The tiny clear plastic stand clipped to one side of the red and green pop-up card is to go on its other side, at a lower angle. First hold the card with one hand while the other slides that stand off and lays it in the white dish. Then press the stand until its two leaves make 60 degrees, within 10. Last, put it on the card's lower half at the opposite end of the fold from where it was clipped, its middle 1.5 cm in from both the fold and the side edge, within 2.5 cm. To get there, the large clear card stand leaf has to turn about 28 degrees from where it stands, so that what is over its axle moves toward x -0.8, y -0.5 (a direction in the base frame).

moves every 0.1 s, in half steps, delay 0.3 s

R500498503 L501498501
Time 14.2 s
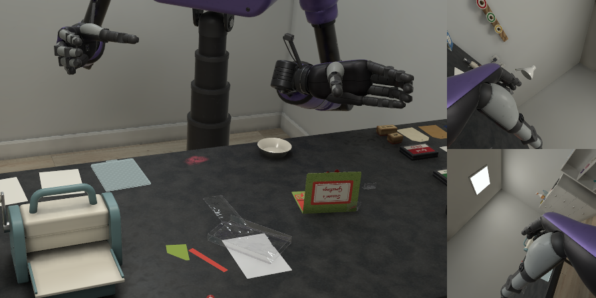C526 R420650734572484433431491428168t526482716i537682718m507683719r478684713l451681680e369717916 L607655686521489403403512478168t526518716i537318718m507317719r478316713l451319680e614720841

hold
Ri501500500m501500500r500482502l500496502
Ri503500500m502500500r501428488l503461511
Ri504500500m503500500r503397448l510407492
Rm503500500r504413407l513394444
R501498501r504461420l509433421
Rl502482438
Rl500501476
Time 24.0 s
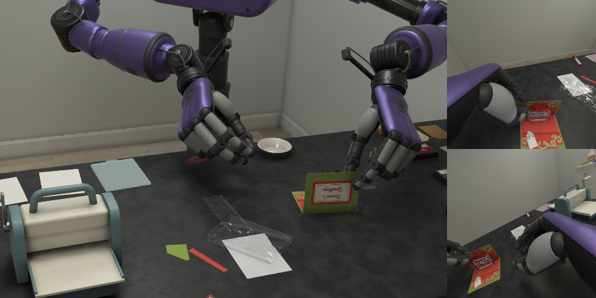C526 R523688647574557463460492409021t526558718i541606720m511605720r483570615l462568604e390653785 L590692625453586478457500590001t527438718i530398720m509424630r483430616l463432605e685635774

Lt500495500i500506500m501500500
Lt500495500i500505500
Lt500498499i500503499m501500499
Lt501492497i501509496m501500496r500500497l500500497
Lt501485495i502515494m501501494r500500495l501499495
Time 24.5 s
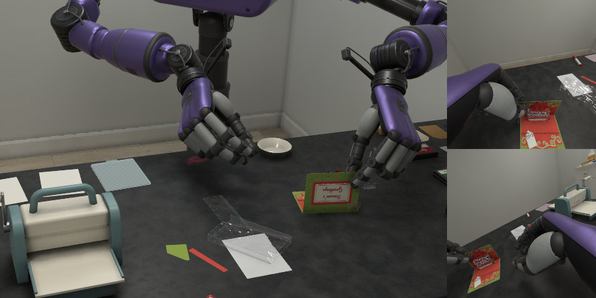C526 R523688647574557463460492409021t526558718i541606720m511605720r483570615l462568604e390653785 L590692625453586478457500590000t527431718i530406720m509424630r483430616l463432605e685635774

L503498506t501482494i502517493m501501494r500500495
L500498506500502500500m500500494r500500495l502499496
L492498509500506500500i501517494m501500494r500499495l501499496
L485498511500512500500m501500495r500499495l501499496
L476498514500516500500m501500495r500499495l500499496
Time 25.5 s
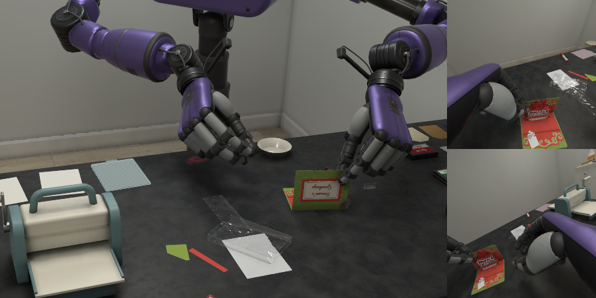C526 R523688647574557463460492409021t526558718i541606720m511605720r483570615l462568604e390653785 L582693627451586485470500595000t526429717i529408719m511424615r483429603l462429593e685635772

L453498519499524504500
L454496517500522503500r500497499l500499499
L461496516499518501500
L465498514497516503500
L475496512497512503500
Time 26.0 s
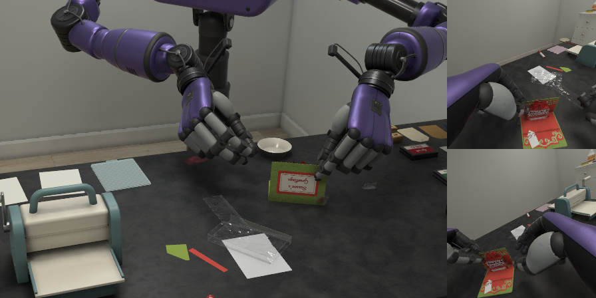C526 R523688647574557463460492409021t526558718i541606720m511605720r483570615l462568604e390653785 L570692631449586495490500600000t526429717i529408719m511422610r483427599l462427590e682636768

L485498511
L493498507499502501500
Lt502485495i503516494r499499499
Lt501493498i501508498r500499500
Lt500501500i499500500r500501500
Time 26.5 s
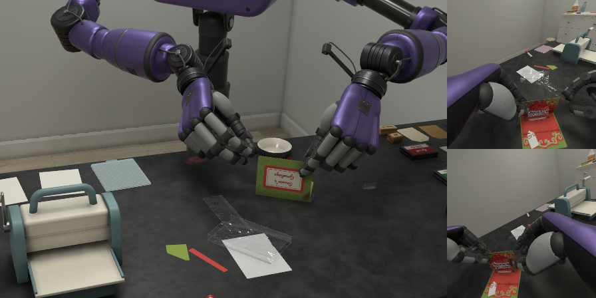C526 R523688647574557463460492409021t526558718i541606720m511605720r483570615l462568604e390652785 L561692634449586502504500600000t526429717i529408719m511422610r483425598l461427589e679640765

Lt500502500i500498500r500501500
Lt500502500i500497500
Lt501503500i500496500
Lt501509500i498488501m500502505r500501503l501502503
Li498489500m500501508r500501507l501502506
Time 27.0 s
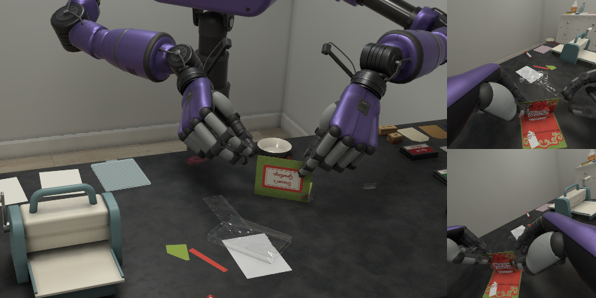C526 R523688647574557463460492409021t526558718i541606720m511605720r483570615l462568604e390652785 L561692634449586502504500600000t525431718i529407720m511422610r483426598l461427589e679640765

Lt500506500i499493500m500505510r500502506l501503510
Lm499501511r500502511l501501507
Lm499500509l500500505
Lm499498506r500501508l501500503
Lm500500504l500500503
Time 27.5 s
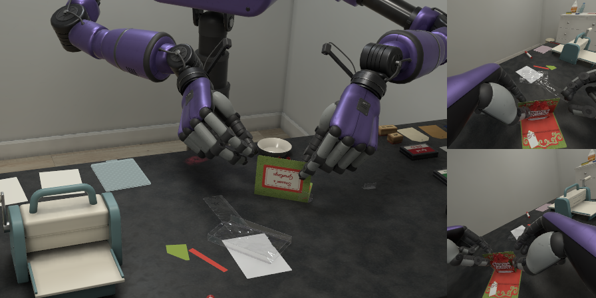C526 R523688647574557463460492409021t526558718i541606720m511605720r483570615l462568604e390652785 L561692634449586502504500600003t526440717i528396720m512425620r483428605l462430597e679640765

L514496499500500497500m500500503r500500503
L528494496497500492500l501501502
L537492493495500487500m499499501
L537494496494498486500
L532500494495498485500m500500501l501501501
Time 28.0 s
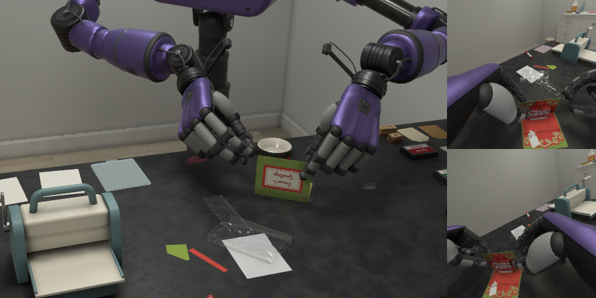C526 R523688647574557463460492409021t526558718i541606720m511605720r483570615l462568604e390652785 L562692634450587502504501600004t526440718i528395720m511424629r483429615l462430602e679640765

L528506496495498485500
L522516496495500485500
L520524499495500485500
L514520499495500490500
hold
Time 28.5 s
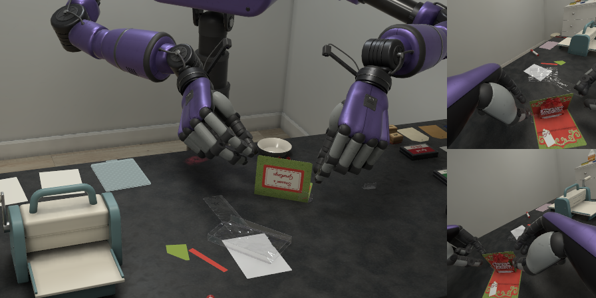C526 R523688647574557463460492409021t526558718i541606720m511605720r483570615l462568604e390652785 L571693631462592497504505600004t526440717i528395720m511424630r483429616l463431604e680635765

hold
hold
hold
hold
hold
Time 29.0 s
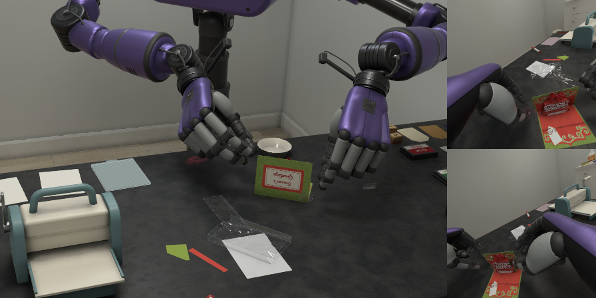C526 R523688647574557463460492409021t526558718i541606720m511605720r483570615l462568604e390652785 L573696631467594495504507600004t526440717i528395720m511424630r483429616l463431604e680636764

L509500502
hold
hold
hold
hold
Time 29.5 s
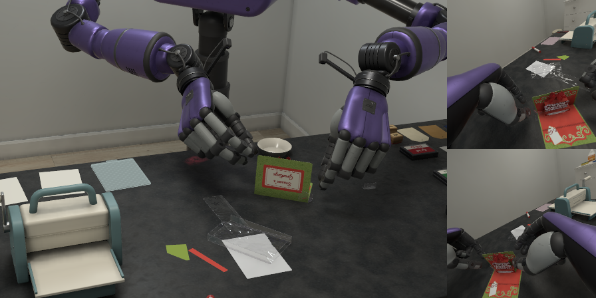C526 R523688647574557463460492409021t526558718i541606720m511605720r483570615l462568604e390652785 L573697631468594495504507600004t526440718i528395720m511424630r483429616l463431604e680636764

Le472548483
Le467566486
Le460582487
Le454588488
Le450588486
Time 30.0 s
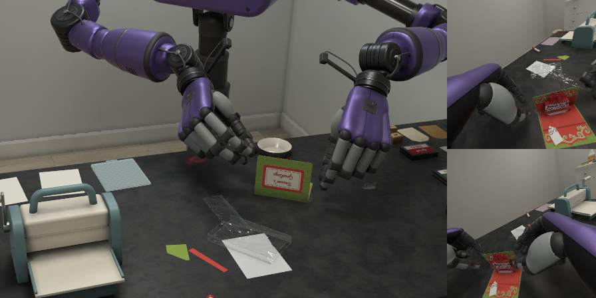C526 R523688647574557463460492409021t526558718i541606720m511605720r483570615l462568604e390653785 L573697631467594495504507600004t526440718i528395720m511424630r483429616l463431604e680637765

Le447584484
Le444582484
Le441578481
Le438574481
Le443562480
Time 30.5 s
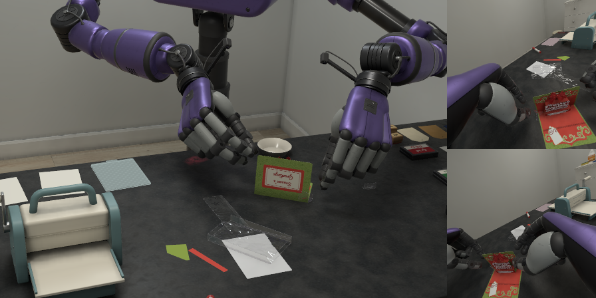C526 R523688647574557463460492409021t526558718i541606720m511605720r483570615l462568604e390653785 L573696631467594495504507600004t526440718i528395720m511424630r483429616l463431604e674653767

hold
hold
hold
R503498500i500499500 L503500503
R509500490500496500500t500501500e514474485 L502504504499502499500
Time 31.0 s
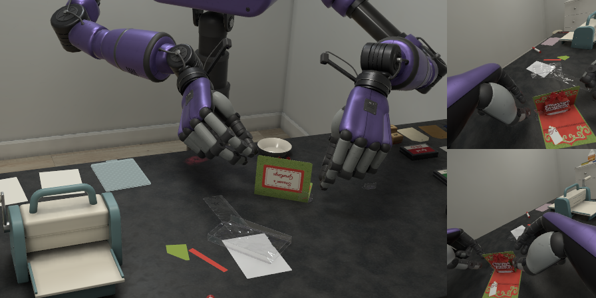C526 R523688647574557463460492409021t526558718i541606720m511605720r483570615l462568604e390653785 L573697631467594495504507600004t526440718i528395720m511424630r483429616l463431604e666667768

R516500480500492500500e517450475 L502508504
R516502477500490500500e523450475 L501510501497502500500
R515502481501490501500t500502500i500498500m500498500 L500510503497504500500
R516502488t500503499m500498499r500500499l501500499 L500510506496504499500
R518504492t500502500r499500500l501500500 L502508504
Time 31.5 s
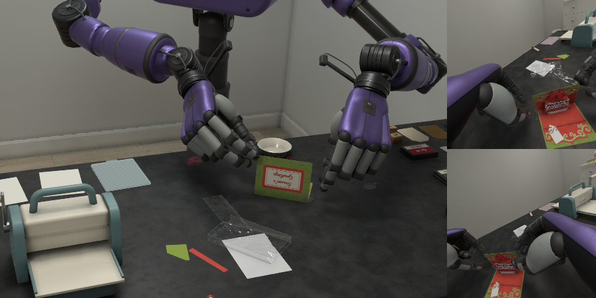C526 R526689644576556467464493407020t526559718i541605720m511605720r483570615l462568604e391648782 L574698631468595495505508600004t526440718i528395720m511424630r483429616l463431604e666667768

R520512496t500502499i500498499m500498499r500500499l501500499 L500508503497502500500
R521514495t500499501i500499500m500500501r500500501l500500501 L500508503497504500500
R517514496t500501500i500498500m500499500r500500499l500500499 L500508503
R511510500497502500500m500498500r500500501l500500501 L500506503
Rt500504500i500495500m500495500 L500506503
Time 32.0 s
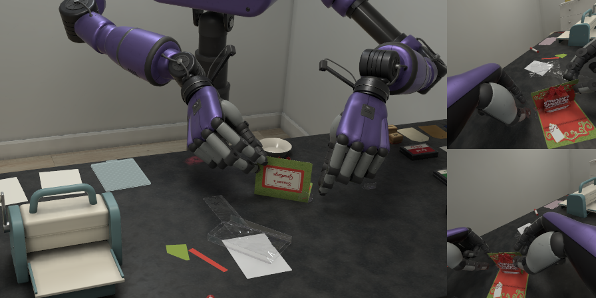C526 R531691641577557471468493405015t527562717i541602719m511603719r483570615l463568604e397643780 L573701631469595493509510599004t526440718i528395720m511424630r483429616l463431604e666668770

Ri500495500 L499508504
Rt500504500i500495500m500495500 L502508504
Rt500504500i500495500m500495500 L502506504
Ri500495500m500495500 L500506503
Rt499504500i500495500m500495500 L500506503
